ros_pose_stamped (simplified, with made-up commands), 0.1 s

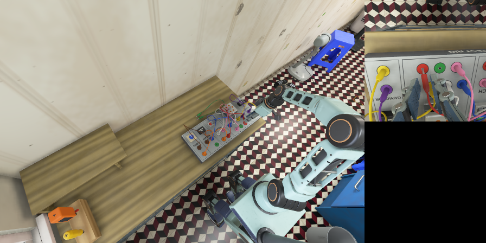R 391 -241 96, 18 11 -98, -27 96 6, 22. Base. Camera 248 396 952, 36 -30 -88, -58 -81 4
pose: {position: {x: 0.3909, y: -0.2409, z: 0.0965}, orientation: {x: -0.132, y: 0.986, z: 0.042, w: 0.096}}
gripper: {position: 0.0220}
base: {forward: 0.0000, left: 0.0000, turn_left: 0.000}

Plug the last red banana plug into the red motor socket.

pose: {position: {x: 0.4006, y: -0.2382, z: 0.0855}, orientation: {x: -0.124, y: 0.987, z: 0.042, w: 0.090}}
base: {forward: -0.0001, left: 0.0001, turn_left: 0.000}
